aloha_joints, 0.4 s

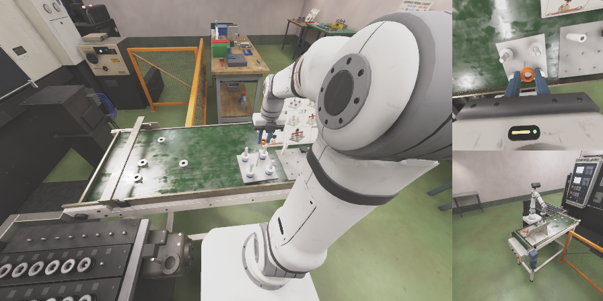R joints 8 0 120 -1 60 -6, 433 -57 161, -1 -1 -100, -4 -100 1, 27. Torso joints 517. Base. Head -6 48. Camera 2 142 597, 67 -7 -74, -10 -100 0
[0.148, 0.007, 2.090, -0.009, 1.051, -0.107, 0.24, 0.517, 0.000, 0.000, 0.000, -0.099, 0.839]

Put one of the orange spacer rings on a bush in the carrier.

[-0.002, 0.077, 2.100, 0.003, 0.971, 0.029, 0.00, 0.517, 0.000, 0.000, 0.000, -0.099, 0.839]
